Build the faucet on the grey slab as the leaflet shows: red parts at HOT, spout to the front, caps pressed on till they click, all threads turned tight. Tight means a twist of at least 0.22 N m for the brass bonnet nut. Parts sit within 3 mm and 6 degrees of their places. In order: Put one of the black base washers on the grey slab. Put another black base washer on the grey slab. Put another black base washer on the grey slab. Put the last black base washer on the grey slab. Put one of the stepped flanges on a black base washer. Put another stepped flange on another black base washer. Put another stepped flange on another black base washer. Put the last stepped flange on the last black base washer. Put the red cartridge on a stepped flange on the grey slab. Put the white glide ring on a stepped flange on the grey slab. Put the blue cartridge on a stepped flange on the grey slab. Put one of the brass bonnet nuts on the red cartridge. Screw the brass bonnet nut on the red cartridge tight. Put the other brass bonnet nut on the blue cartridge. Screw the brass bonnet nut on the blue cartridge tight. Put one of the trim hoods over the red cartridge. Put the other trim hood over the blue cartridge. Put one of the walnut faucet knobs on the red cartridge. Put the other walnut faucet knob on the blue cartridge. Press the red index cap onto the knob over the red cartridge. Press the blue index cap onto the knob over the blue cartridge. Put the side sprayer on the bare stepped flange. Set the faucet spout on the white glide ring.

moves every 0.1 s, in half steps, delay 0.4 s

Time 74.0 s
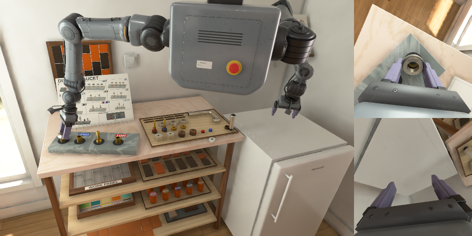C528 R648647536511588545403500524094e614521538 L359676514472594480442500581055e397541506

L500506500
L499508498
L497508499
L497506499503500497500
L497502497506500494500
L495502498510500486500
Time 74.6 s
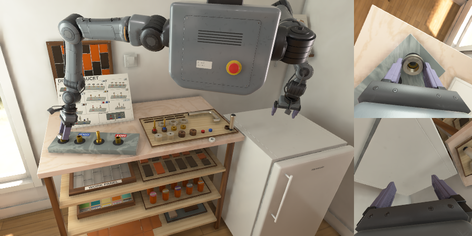C528 R648647536511589545403500524094e614521538 L359677514472594480442500581055e398542506

L496504499516500478500
L497504499519500475500
L499504498519500475500
L500504500514500480500
L500506500512500485500
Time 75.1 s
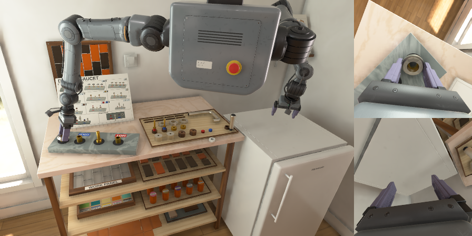C528 R648647536511589545403500524094e614521538 L358679514478596484442500581055e397542506

L500506500506500492500
L500506500
L500506500
L500506500
L500504500
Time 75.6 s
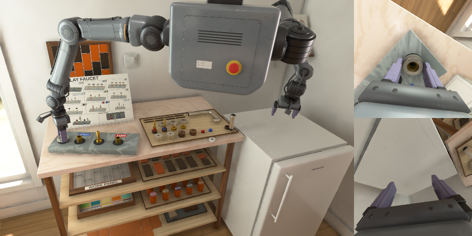C528 R648647536511588545403500524094e614521538 L358680514499600499442500581055e397544505

L500504500
hold
hold
L500500500
hold
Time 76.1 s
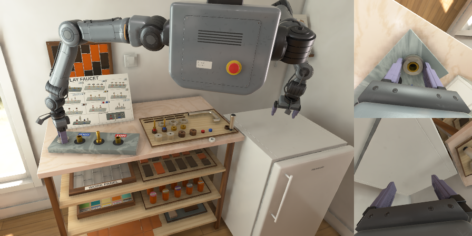C528 R648647536511589545403500524094e614521538 L358682514500600500442500581055e398545506

hold
hold
L500500500500500500510
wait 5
L503492501
L505472502
L520456510500498500500
